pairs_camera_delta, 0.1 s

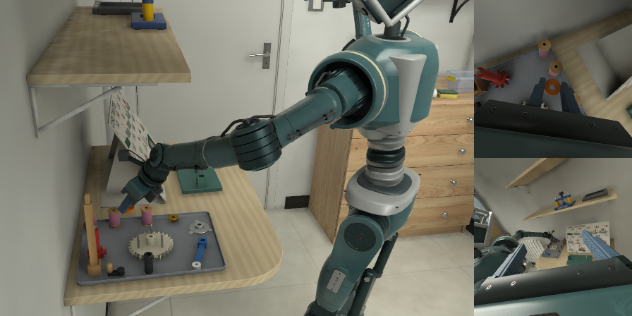R 279 -535 1526, -76 31 -57, -64 -24 73, 110. L -287 123 1209, -57 60 56, 44 -36 82, 30. Base. Camera 729, 4 -90 -43

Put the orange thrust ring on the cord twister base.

R: position x=+0 y=+0 z=+0 | L: position x=+23 y=-31 z=+39 rotation rx=-0.2 ry=+3.9 rz=+1.8 grip=-30 | base forward=+0 left=+0 turn_left=+0.0
